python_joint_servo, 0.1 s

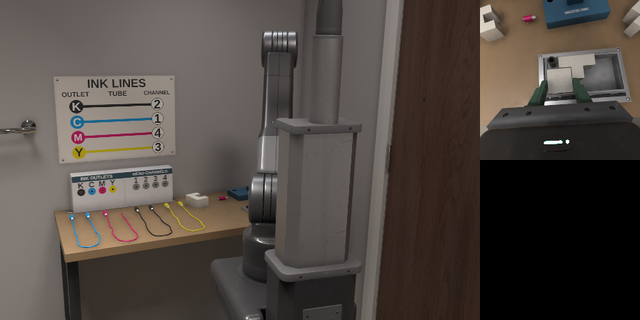R joints 21 45 93 56 20 101, 581 -168 53, 57 9 -82, 15 -99 0, 50. Torso joints 470. Base. Camera -938 379 569, 93 -28 -23, -28 -96 2
arm.servo_j([0.361, 0.778, 1.617, 0.983, 0.348, 1.756])
arm.gripper.move(0.050)
torso.move(0.470)
base.move(0.000, 0.000, 0.000)

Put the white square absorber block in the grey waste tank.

arm.servo_j([0.359, 0.780, 1.617, 0.983, 0.346, 1.757])
arm.gripper.move(0.065)
